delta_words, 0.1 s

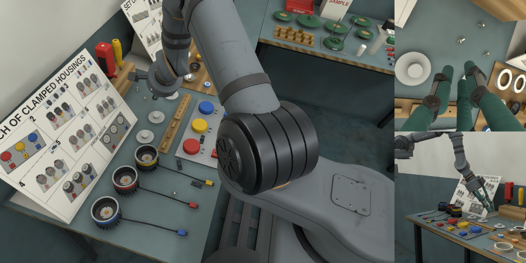R -81 636 670, -21 84 51, -71 -49 51, 20. Base. Camera 1521, 8 78 62, 99 -10 0

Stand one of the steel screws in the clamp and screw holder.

R left 32 down 26 away 15 tipaway 1 cw 14 tipleft 11
